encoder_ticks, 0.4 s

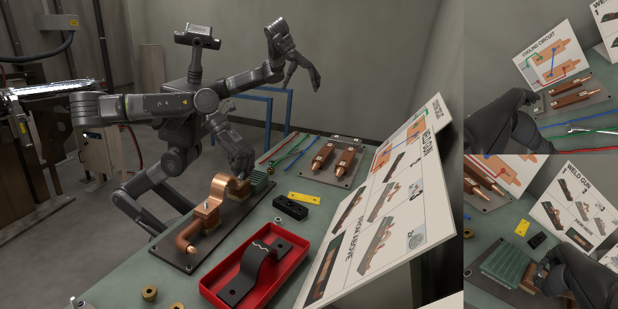R joints 57 111 -36 128 84 -64 46, 377 -442 78, 0 0 -100, 96 -28 0, 1, tips 17 36 123, 17 60 125, 7 44 63, -10 41 57, -22 41 52. L joints 119 3 -60 79 65 -114 66, 502 -44 267, 0 0 -100, -100 0 0, 96, tips 15 12 123, 21 -106 124, 4 -106 125, -13 -107 122, -28 -104 102. Torso joints 183. Base. Camera 537 -1096 437, -25 88 -40, 96 28 1
2696,3312,1640,3504,3004,1316,2570,1,17,36,123,17,60,125,7,44,63,-10,41,57,-22,41,52,3403,2079,1368,2947,2793,753,2803,96,15,12,123,21,-106,124,4,-106,125,-13,-107,122,-28,-104,102,183,0,0,2048

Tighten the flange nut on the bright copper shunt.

2540,3127,1891,3533,2828,909,2982,0,17,43,121,17,53,122,7,45,63,-11,42,57,-22,42,51,3406,2076,1368,2946,2793,751,2804,96,15,12,123,21,-106,124,4,-106,125,-13,-107,122,-28,-104,102,182,0,0,2048
